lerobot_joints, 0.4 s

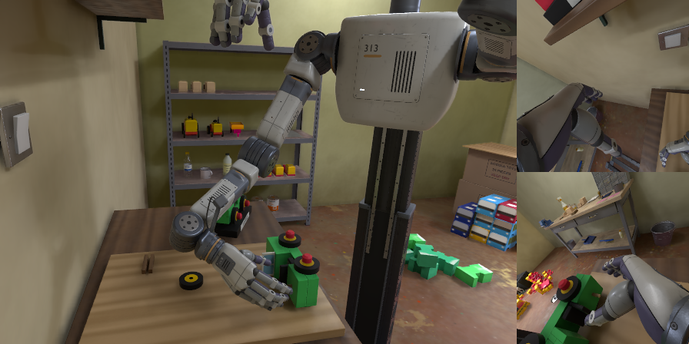R joints 27 13 -16 49 83 -93 -35, 456 -105 906, -72 49 -48, 59 80 -7, 93, tips 15 -8 124, 21 101 125, 4 100 126, -13 101 122, -28 100 105. L joints 101 1 -71 70 59 -97 63, 620 -81 1386, 0 0 -100, -100 0 0, 96, tips 15 12 123, 21 -106 124, 4 -106 125, -13 -107 122, -28 -104 102. Torso joints 890. Base. Camera 1033 210 1351, -80 -51 -30, -55 84 3
{"right_j1.pos": 27.2, "right_j2.pos": 13.5, "right_j3.pos": -16.3, "right_j4.pos": 48.5, "right_j5.pos": 82.6, "right_j6.pos": -92.6, "right_j7.pos": -35.1, "right_grip.pos": 97, "right_thumb_x.pos": 15.0, "right_thumb_y.pos": -7.7, "right_thumb_z.pos": 123.9, "right_index_x.pos": 21.4, "right_index_y.pos": 100.7, "right_index_z.pos": 125.1, "right_middle_x.pos": 3.7, "right_middle_y.pos": 100.4, "right_middle_z.pos": 125.5, "right_ring_x.pos": -12.6, "right_ring_y.pos": 101.4, "right_ring_z.pos": 121.6, "right_little_x.pos": -28.1, "right_little_y.pos": 99.6, "right_little_z.pos": 104.9, "left_j1.pos": 101.0, "left_j2.pos": 0.6, "left_j3.pos": -70.9, "left_j4.pos": 69.6, "left_j5.pos": 58.9, "left_j6.pos": -96.8, "left_j7.pos": 62.7, "left_grip.pos": 100, "left_thumb_x.pos": 15.1, "left_thumb_y.pos": 12.0, "left_thumb_z.pos": 123.1, "left_index_x.pos": 21.1, "left_index_y.pos": -105.7, "left_index_z.pos": 124.2, "left_middle_x.pos": 4.0, "left_middle_y.pos": -106.2, "left_middle_z.pos": 125.3, "left_ring_x.pos": -12.5, "left_ring_y.pos": -106.9, "left_ring_z.pos": 121.6, "left_little_x.pos": -28.1, "left_little_y.pos": -104.4, "left_little_z.pos": 102.2, "t1.pos": 890.5, "forward.pos": 0.0, "left.pos": 0.0, "turn_left.pos": 0.0}

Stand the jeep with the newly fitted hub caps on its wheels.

{"right_j1.pos": 37.6, "right_j2.pos": 9.1, "right_j3.pos": -17.4, "right_j4.pos": 22.8, "right_j5.pos": 84.3, "right_j6.pos": -98.3, "right_j7.pos": -45.3, "right_grip.pos": 97, "right_thumb_x.pos": 14.9, "right_thumb_y.pos": -7.7, "right_thumb_z.pos": 123.8, "right_index_x.pos": 21.4, "right_index_y.pos": 100.9, "right_index_z.pos": 125.1, "right_middle_x.pos": 3.8, "right_middle_y.pos": 100.6, "right_middle_z.pos": 125.5, "right_ring_x.pos": -12.6, "right_ring_y.pos": 101.6, "right_ring_z.pos": 121.6, "right_little_x.pos": -28.3, "right_little_y.pos": 100.8, "right_little_z.pos": 104.6, "left_j1.pos": 101.0, "left_j2.pos": 0.6, "left_j3.pos": -70.9, "left_j4.pos": 69.6, "left_j5.pos": 59.0, "left_j6.pos": -96.9, "left_j7.pos": 62.7, "left_grip.pos": 100, "left_thumb_x.pos": 15.1, "left_thumb_y.pos": 12.0, "left_thumb_z.pos": 123.1, "left_index_x.pos": 21.1, "left_index_y.pos": -105.7, "left_index_z.pos": 124.2, "left_middle_x.pos": 4.0, "left_middle_y.pos": -106.2, "left_middle_z.pos": 125.3, "left_ring_x.pos": -12.5, "left_ring_y.pos": -106.9, "left_ring_z.pos": 121.6, "left_little_x.pos": -28.1, "left_little_y.pos": -104.4, "left_little_z.pos": 102.2, "t1.pos": 890.5, "forward.pos": 0.0, "left.pos": 0.0, "turn_left.pos": 0.0}
